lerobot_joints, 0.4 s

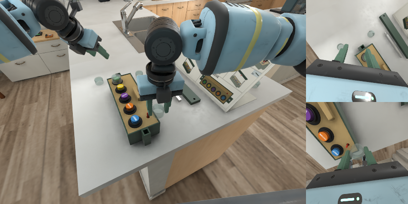R joints 128 23 -94 106 103 -87 75, 435 -49 1030, 0 2 -100, 13 -99 -2, 41. L joints 123 33 -88 79 84 -65 22, 685 153 1095, 52 -27 -81, -45 -89 1, 52. Torso joints 433. Base. Head -6 47. Camera 179 -8 1343, 68 -7 -73, -10 -100 0
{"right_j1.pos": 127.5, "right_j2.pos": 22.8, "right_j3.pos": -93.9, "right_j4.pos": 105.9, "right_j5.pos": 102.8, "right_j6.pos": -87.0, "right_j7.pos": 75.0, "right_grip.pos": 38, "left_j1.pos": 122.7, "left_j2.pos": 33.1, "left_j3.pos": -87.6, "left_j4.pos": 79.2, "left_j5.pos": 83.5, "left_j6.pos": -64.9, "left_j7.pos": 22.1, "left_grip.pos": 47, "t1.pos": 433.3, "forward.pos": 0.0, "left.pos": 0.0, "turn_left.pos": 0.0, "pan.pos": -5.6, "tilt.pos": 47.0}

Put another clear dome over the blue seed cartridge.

{"right_j1.pos": 127.9, "right_j2.pos": 11.6, "right_j3.pos": -92.6, "right_j4.pos": 98.1, "right_j5.pos": 103.9, "right_j6.pos": -87.2, "right_j7.pos": 67.2, "right_grip.pos": 29, "left_j1.pos": 117.9, "left_j2.pos": 32.7, "left_j3.pos": -87.5, "left_j4.pos": 67.1, "left_j5.pos": 85.1, "left_j6.pos": -60.9, "left_j7.pos": 11.5, "left_grip.pos": 47, "t1.pos": 433.1, "forward.pos": 0.1, "left.pos": 0.2, "turn_left.pos": 0.0, "pan.pos": -5.6, "tilt.pos": 47.0}
